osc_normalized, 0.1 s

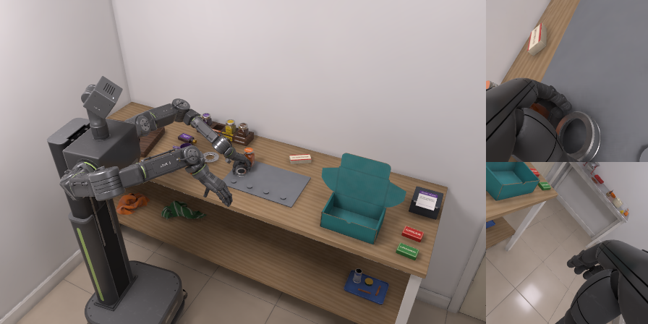R 575 -65 311, 0 0 -100, 100 0 0, 81, tips 13 -10 103, 18 89 104, 3 90 105, -11 90 102, -24 88 86. L 466 471 25, 0 0 -100, -75 -66 0, 66, tips 13 0 105, 20 -78 105, 5 -78 105, -9 -33 55, -18 -33 50. Base. Camera 1091 -1155 1348, -29 76 -59, 94 34 -2

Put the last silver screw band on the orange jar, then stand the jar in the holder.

[0.000, 0.000, 0.000, 0.000, 0.000, 0.000, -1.00, 0.000, 0.000, 0.000, 0.000, 0.000, 0.000, 0.000, 0.000, 0.000, 0.000, 0.000, 0.000, 0.000, 0.000, 0.000, 0.000, 0.000, 0.000, 0.000, 0.000, 0.000, -0.41, 0.000, 0.000, 0.000, 0.000, 0.000, 0.000, 0.000, 0.000, 0.000, 0.000, 0.000, 0.000, 0.000, 0.000, 0.000, 0.000, 0.000, 0.000]
